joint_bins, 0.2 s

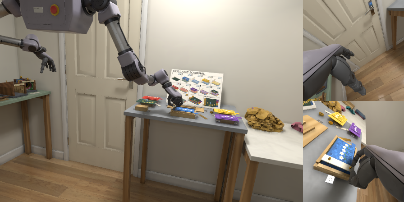R joints -2 26 80 -9 -84 101, 360 -567 58, 1 1 -100, -17 -99 -1, 5, tips 15 31 109, 22 58 110, 5 45 63, -12 43 55, -28 40 51. L joints -49 55 142 4 -55 53, 291 342 216, 0 0 -100, -100 0 0, 96, tips 15 12 123, 26 -105 124, 5 -106 125, -16 -106 122, -40 -102 103. Torso joints 757. Base. Camera -895 -725 400, 94 24 -24, 26 -96 7

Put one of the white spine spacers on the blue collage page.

128 127 127 127 129 128 0 128 128 128 128 128 128 128 128 128 128 128 128 128 128 128 128 128 128 128 128 128 255 128 128 128 128 128 128 128 128 128 128 128 128 128 128 128 128 128 128 128
